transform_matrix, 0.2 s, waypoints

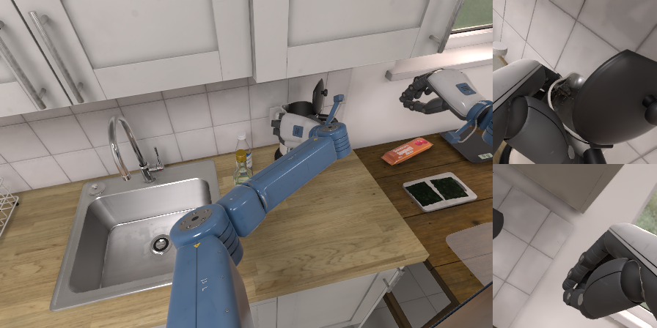R 635 -558 307, 73 -10 -68, 66 -14 73, 0, tips 21 58 176, 30 74 178, 6 72 177, -18 74 173, -39 77 155. L 846 -330 190, 58 -64 -51, -72 -69 3, 118, tips 16 0 178, 29 -137 179, 5 -142 178, -18 -142 172, -40 -136 151. Camera 178 194 805, 66 -28 -70, -46 -89 -7
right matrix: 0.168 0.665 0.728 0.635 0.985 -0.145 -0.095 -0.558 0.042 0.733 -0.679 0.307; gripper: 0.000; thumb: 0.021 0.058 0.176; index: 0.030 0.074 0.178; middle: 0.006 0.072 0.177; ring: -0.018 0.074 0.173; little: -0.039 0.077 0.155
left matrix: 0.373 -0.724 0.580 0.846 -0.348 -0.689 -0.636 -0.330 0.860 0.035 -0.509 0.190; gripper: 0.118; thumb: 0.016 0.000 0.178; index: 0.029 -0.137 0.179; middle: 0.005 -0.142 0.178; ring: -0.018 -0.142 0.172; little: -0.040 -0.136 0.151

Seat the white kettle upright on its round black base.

right matrix: 0.168 0.664 0.728 0.634 0.985 -0.145 -0.095 -0.557 0.042 0.733 -0.679 0.308; thumb: 0.021 0.059 0.175; index: 0.029 0.071 0.177; ring: -0.018 0.075 0.173; little: -0.039 0.078 0.155
left matrix: 0.374 -0.724 0.580 0.846 -0.349 -0.689 -0.635 -0.327 0.859 0.035 -0.510 0.191; gripper: 0.103; thumb: 0.022 -0.037 0.179; index: 0.029 -0.118 0.181; middle: 0.005 -0.128 0.178; ring: -0.018 -0.136 0.173
